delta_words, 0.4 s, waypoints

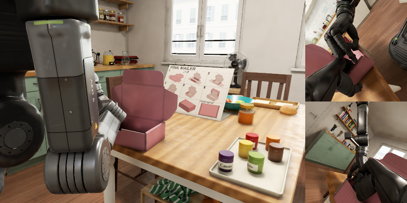R -198 274 855, -18 75 64, -22 -66 72, 0, tips 21 44 80, 17 48 125, 6 43 73, -10 40 66, -22 38 60. L -188 322 908, 9 99 15, -79 -2 61, 36, tips 15 -24 124, 21 -76 126, 3 -73 125, -12 -73 121, -27 -73 109. Base. Camera 353, 0 22 97, 100 -1 0

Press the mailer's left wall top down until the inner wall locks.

R left 2 down 10 away 1 tipnear 1t500501500i500499500m500501501r500500501l500500501 L right 1 up 3 near 3 tipaway 0 close 5t500500500i500506500m500504500r500504501l500501500 B500500500
